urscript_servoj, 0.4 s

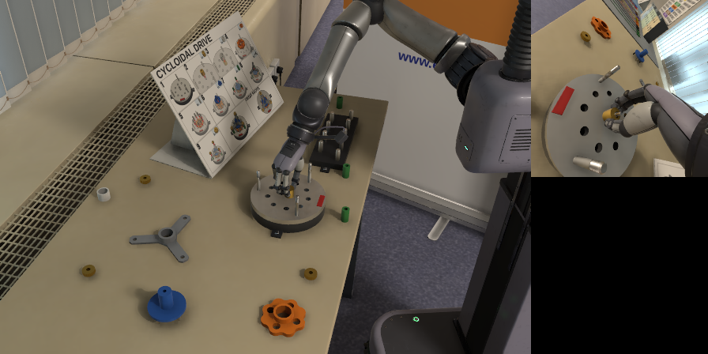R joints 120 35 44 108 90 22 -155, 503 -23 58, 0 0 -100, 68 73 0, 16, tips 13 25 104, 20 54 105, 6 53 105, -8 37 47. Torso joints 755. Base. Camera 617 1023 903, -4 -79 -61, -100 6 0
servoj([2.0987, 0.6062, 0.7699, 1.8876, 1.5755, 0.3909, -2.7019])
rq_move(205)
set_thumb([0.013, 0.025, 0.104])
set_index([0.020, 0.054, 0.105])
set_middle([0.006, 0.053, 0.105])
set_ring([-0.008, 0.037, 0.047])
set_torso([0.755])
set_base([0.000, 0.000, 0.0000])

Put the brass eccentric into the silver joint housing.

servoj([2.1104, 0.6126, 0.7773, 1.8923, 1.5955, 0.4028, -2.7169])
set_thumb([0.013, 0.023, 0.104])
set_base([0.000, 0.000, 0.0002])
